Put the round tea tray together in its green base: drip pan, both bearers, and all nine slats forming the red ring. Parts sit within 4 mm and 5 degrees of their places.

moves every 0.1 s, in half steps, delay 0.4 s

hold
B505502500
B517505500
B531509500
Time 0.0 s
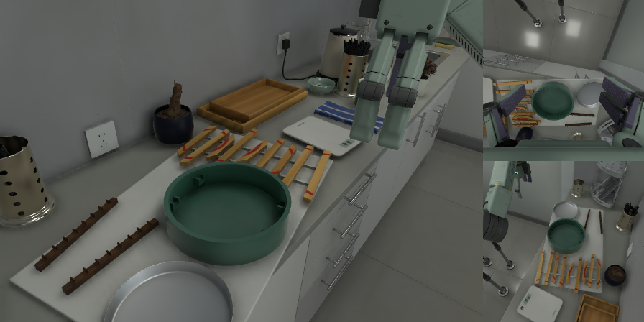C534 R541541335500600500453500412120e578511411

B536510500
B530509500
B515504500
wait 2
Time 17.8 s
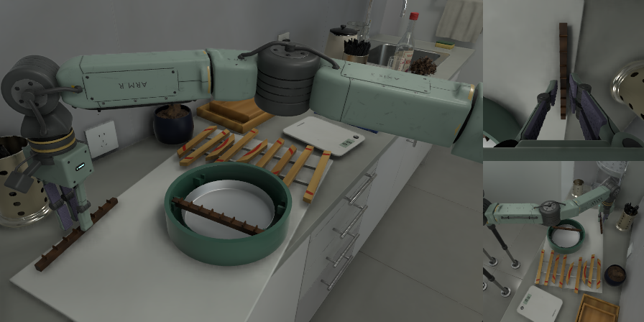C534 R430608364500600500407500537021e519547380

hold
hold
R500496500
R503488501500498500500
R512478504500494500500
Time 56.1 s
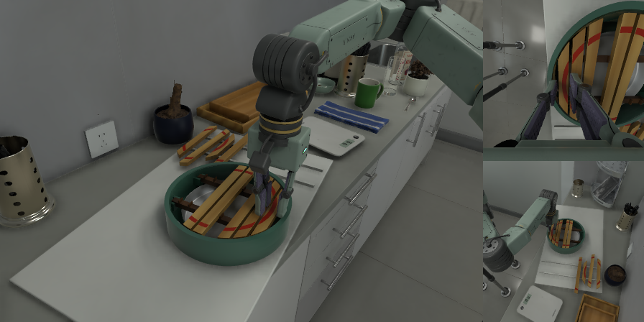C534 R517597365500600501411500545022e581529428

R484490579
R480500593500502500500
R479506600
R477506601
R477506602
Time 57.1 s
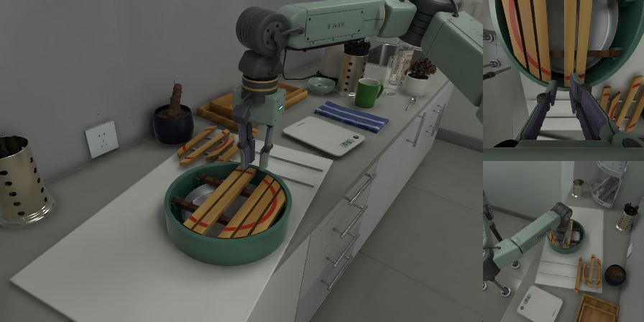C534 R510594395500600500411500546022e594532432

R479518594502502499500
R482518584
R487510561
R491508537
R495510516
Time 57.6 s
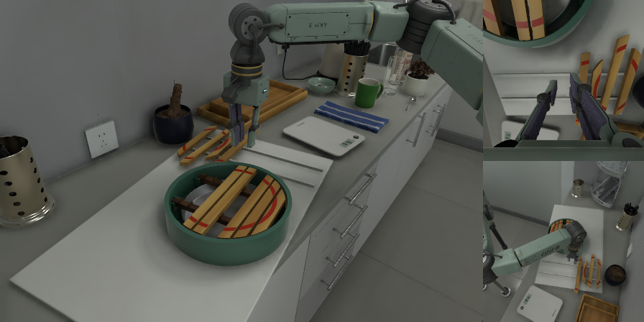C534 R505596422500600499412500547022e594536432

R499514504
hold
R499502498
hold
hold
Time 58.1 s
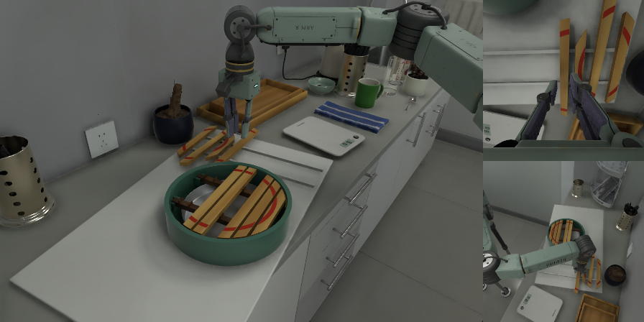C534 R501600439501600500412501548022e591539433

R500512500
R500524500
R500532500500502500500
R499530498
R499518498
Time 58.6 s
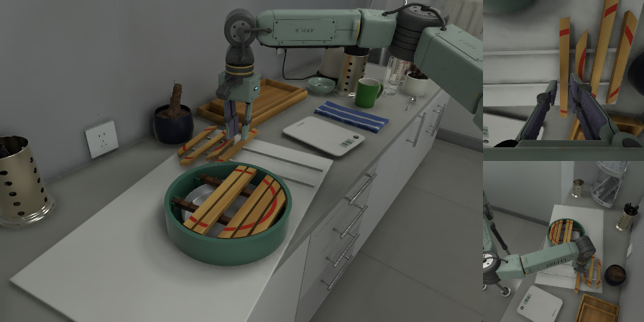C534 R501602439500600500412500548022e591540433

hold
hold
R500500500501500502489
hold
R500500500500500500500
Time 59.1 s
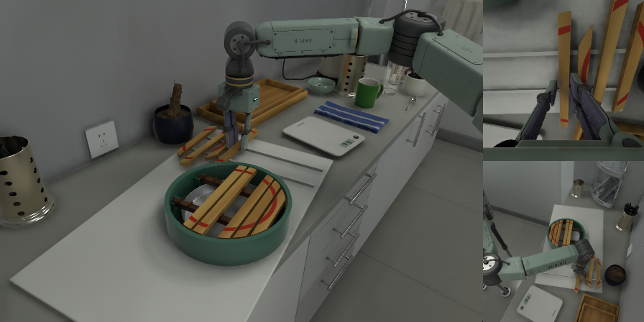C534 R501608439500600500413500548022e591543433

hold
hold
hold
R500492500500500500492
R499478498
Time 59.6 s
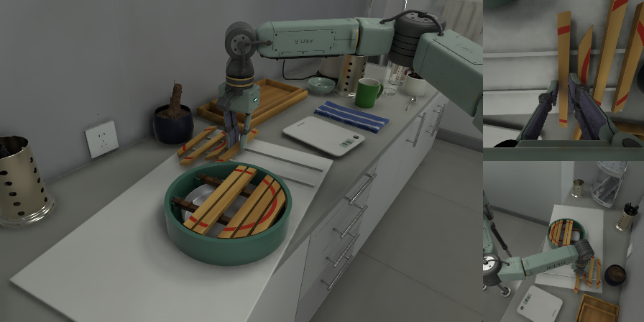C534 R501608439500600500413500548017e591543433

R500456487
R502436468
R502434444
R501448422499498498500
R500466405
R501484394497498499500
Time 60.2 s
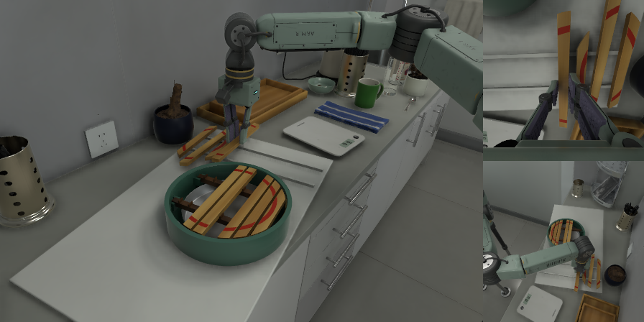C534 R501602437500600500413499548017e591540433

R502494387498498501500
R502498387
R502498386500498500500
R502496386
R501498390497498499500
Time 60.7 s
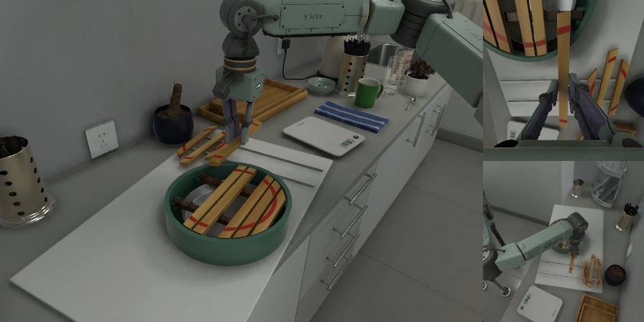C534 R501591414500600501412500547017e590533431

R501498394497498499500
R502498417
R501498441498498501500
R500502468
R500510487
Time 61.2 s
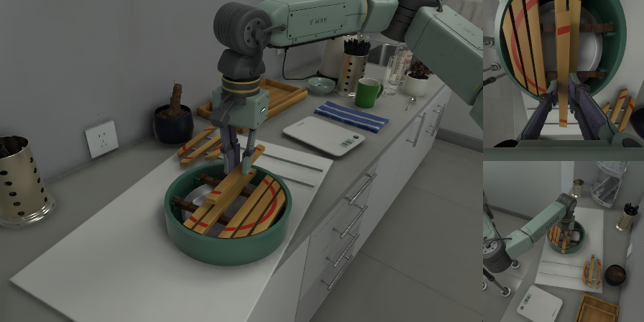C534 R502591384500600501411500546017e582529429

R499512498
hold
hold
hold
R500506500
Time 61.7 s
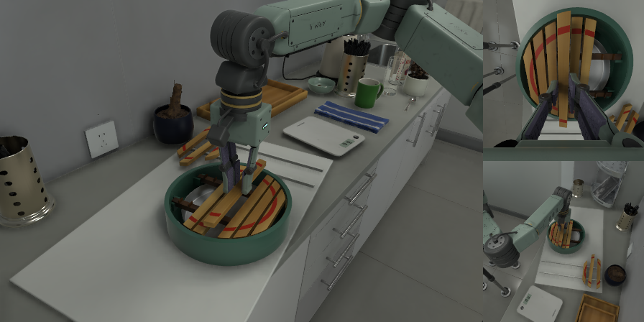C534 R502592373500600500411500545017e575528426

R501512497
R501518497
R499520498
R500516500
R500512500500500500510
R500506500500500500505
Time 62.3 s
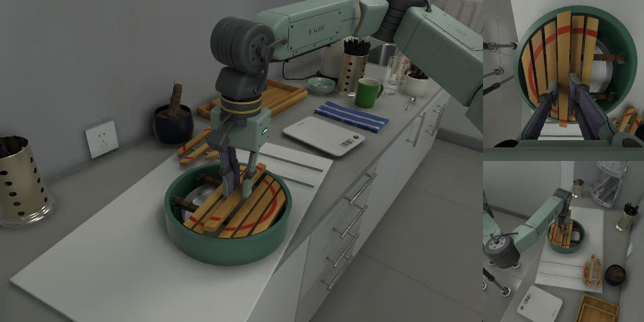C534 R502594373500600500411500545017e575529427

hold
hold
hold
hold
R499490504500504500500
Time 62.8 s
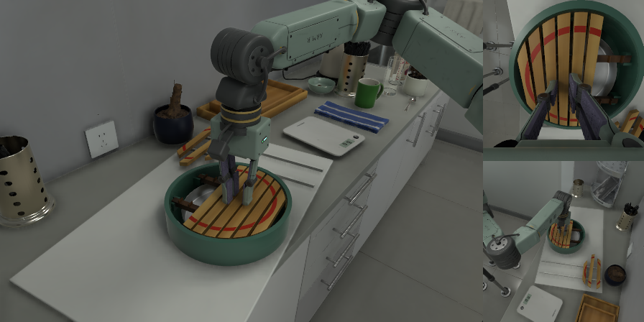C534 R502597372500600500411500545022e574530427

R497480511500512500500
R496476527500536500500
R493480542500560500500
R491490556500578500500
R490500565500588500503
R491504566502592499503
R489502569502594499500e520490502
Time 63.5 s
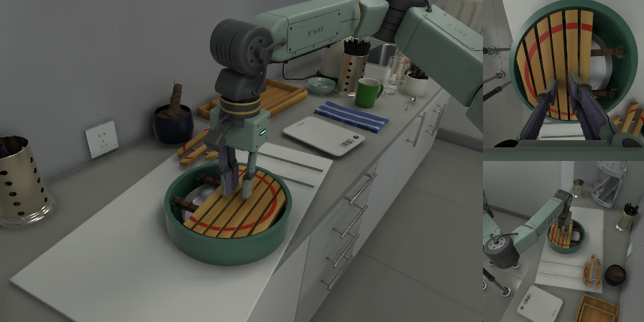C534 R502594375500600500417500555022e576528427

R489502567500594500500
R489504569500594500500
R489504567500594500500e511498503
R489504569502596499500e509518508
R491506568502596499500e506516506
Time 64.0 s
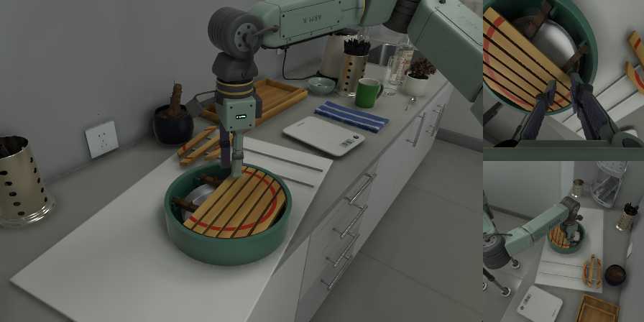C534 R499593392500600500481500598025e582524427

R491506566500594500500
R489508567500594500500
R489512567502594499500
R489514567502594499500
R489514567503594501500
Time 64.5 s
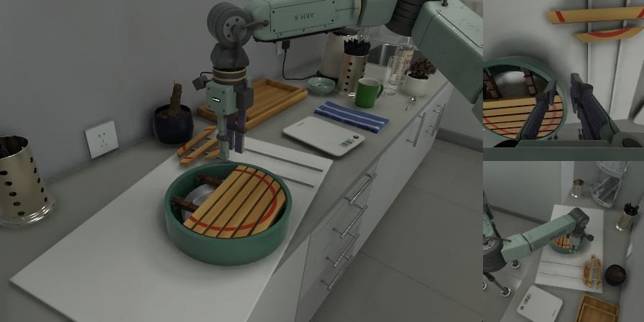C534 R496595410501600500562500578025e584526428

R490514565503590501500
R491514562500586500500
R492510545500564500500
R495508529502540499500
R498510513503520501500
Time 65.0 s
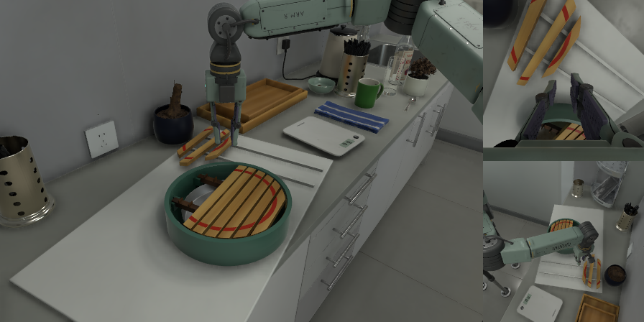C534 R493597427500600499600500504025e583525428

R499512504
R500510500500500500500
hold
R500500500
hold
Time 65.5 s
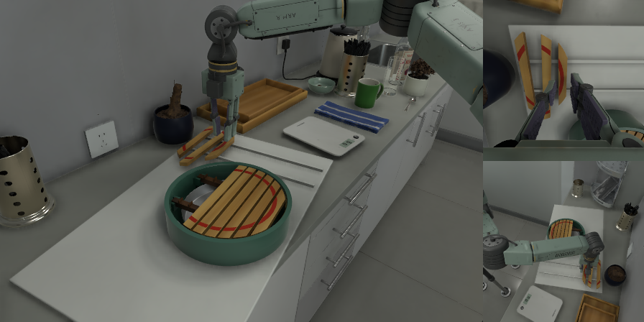C534 R492600438500600500589500454025e580525427

R500502500
R500512500
R502524499
R501530497
R499528498500500500486
R499518498
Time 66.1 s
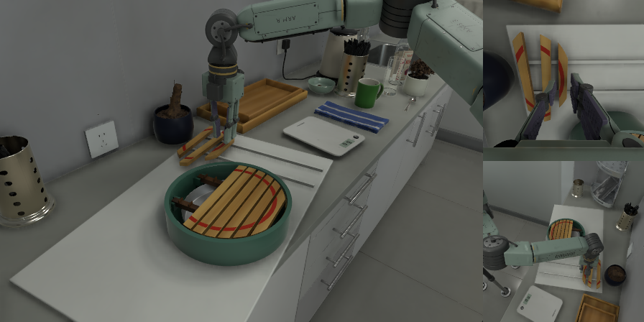C534 R492602438500600500589500454025e580526428

hold
hold
hold
hold
R500498500500500500492
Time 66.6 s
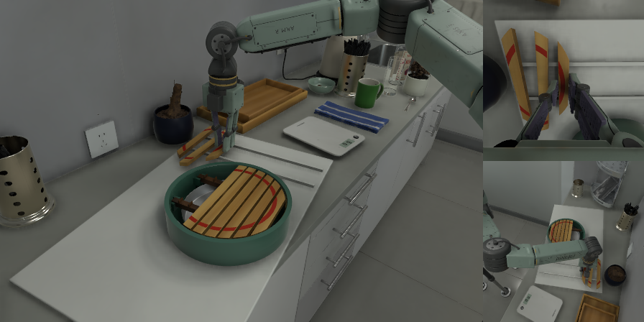C534 R492608438500600500589500454017e580529428

R499488498500496500500
R497474492500486500500
R493462479500464500500
R490456465500442500500
R487458456500424500500
R487462449500412500500
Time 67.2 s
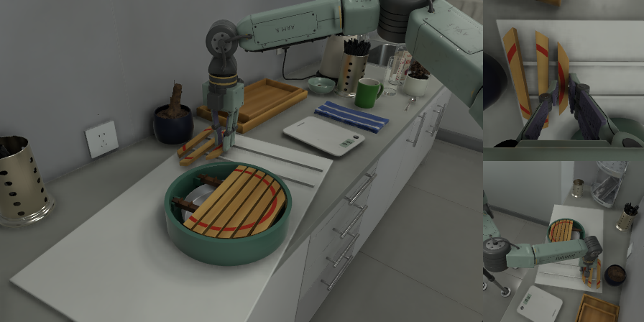C534 R492607438500600500589500455017e580528428

R484468446500408500500
R484474446500408500500
R486482446498406501500
R487490448498406501500
R484496446500406500500
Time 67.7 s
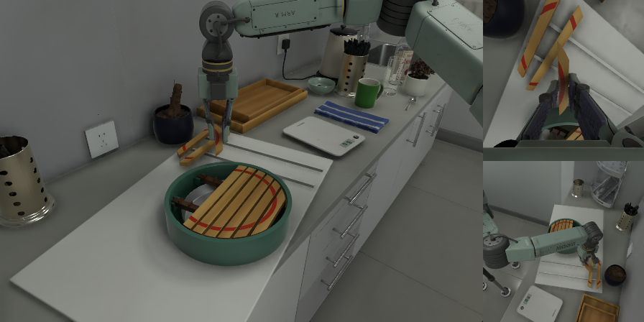C534 R489596427500600500598500517017e579525427

R484498444500406500500
R484498444500406500500
R486496446500404500500
R487496448500408500500
R486498446498406501500
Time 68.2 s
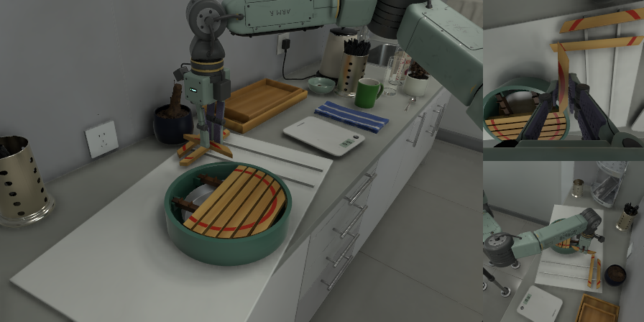C534 R485592413500600500551500586017e575527426

R484498446500406500500
R484498446500408500500
R487498448500412500500
R488498451500414500500
R490498465500434500500
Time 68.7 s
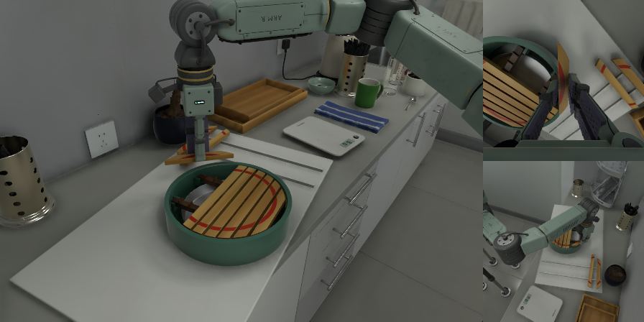C534 R481592399500600500475500597017e568530425

R492500477500458500500
R496506489498480501500
R499510496
R500510500
hold
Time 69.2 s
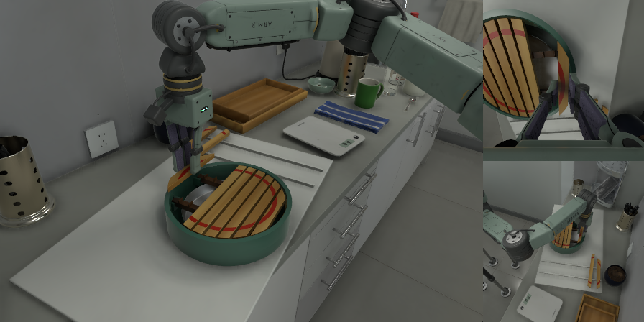C534 R478591386500600500413500550017e561533422

hold
hold
R500510500502500499500
R499520498
R499522498
R500518500500502500510
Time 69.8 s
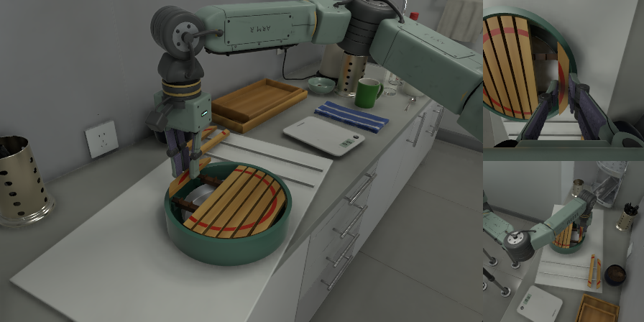C534 R477593385500600500411500545017e560534422

R500510500500502500505
R500504500500500500500
hold
hold
hold
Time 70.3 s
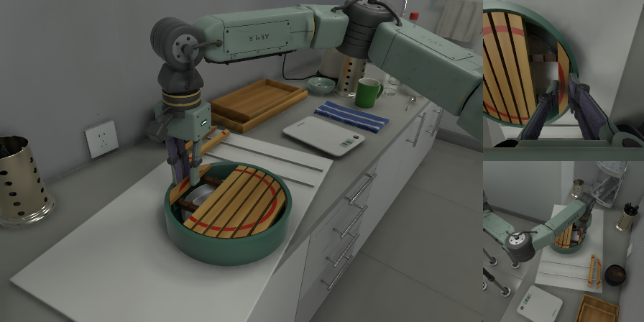C534 R477597385500600501411500545019e560536422

hold
hold
hold
hold
R501492504
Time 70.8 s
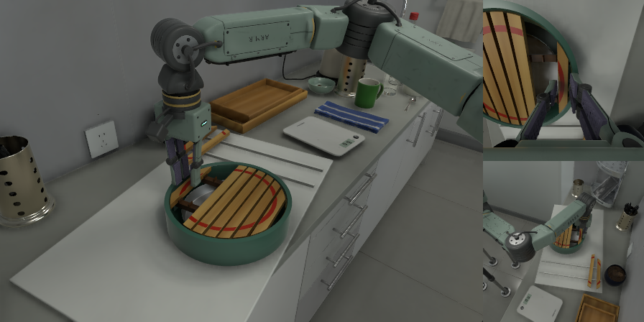C534 R477597385500600501411500545022e560536422

R502484512
R503478533500502500500
R504482558500502500504
R506492580500502500500
R507504597500504500505
R507512603500504500500
R508514605500504500500
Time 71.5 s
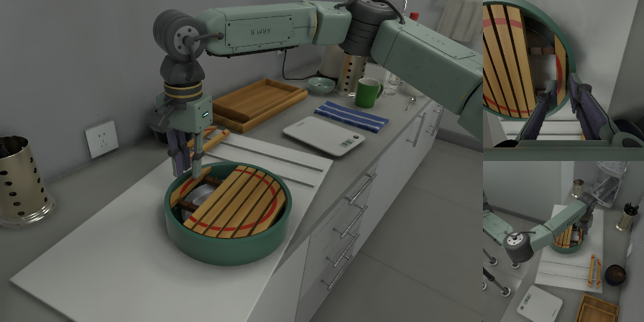C534 R478594390500600500411500546022e561535422

R507516603500504500500
R508518599
R507518597502504499500
R507518590
R504512564501502502500
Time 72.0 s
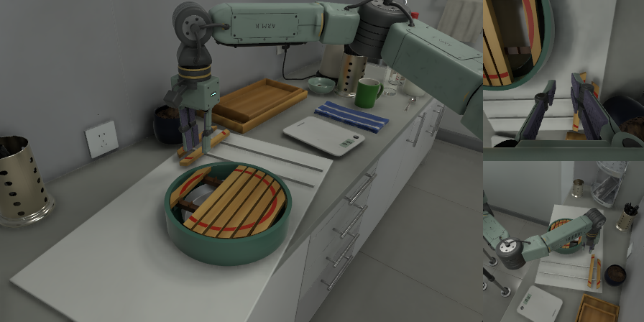C534 R480596416500600500413500549027e569537426

R503510539
R501510516
R502512506
R500508500
R500504500
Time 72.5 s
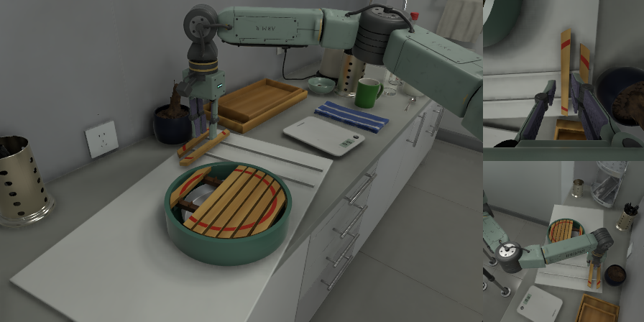C534 R481600437500600499414500551027e571540428

hold
hold
R500512500
R500524500
R501532497500502500500
R501528497500502500484
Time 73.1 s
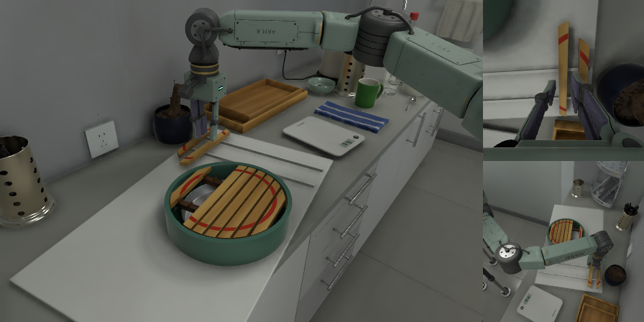C534 R481602439500600500414500551027e571541428

R500516500
R500506500
R500502500
hold
hold
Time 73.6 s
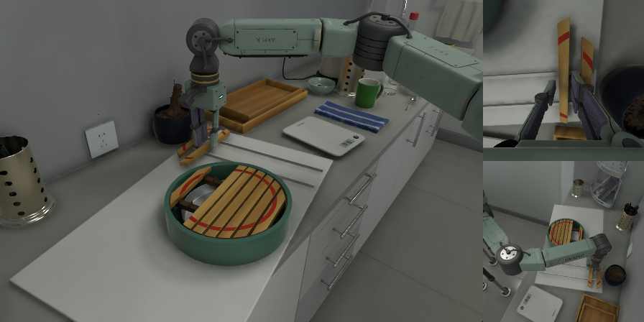C534 R482607438500600500414500552026e572544429

R500500500
R501490497502504499492
R501478491502512499500
R501466478500534500500
R502460463498556501500
R504464450500576500500e508480499
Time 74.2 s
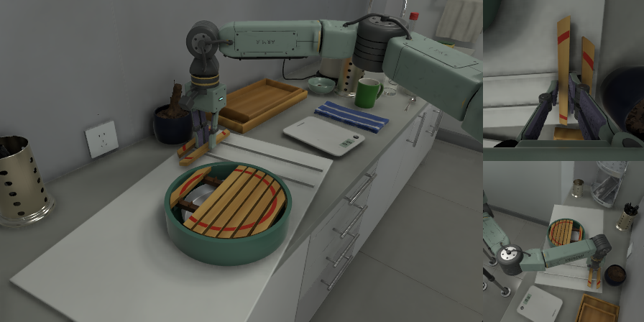C534 R482608438500600500414500551017e571544429

R506472443499586498500
R506476441497590499500
R506476441498592501500
R505476439500594500500
R505478439499594498500
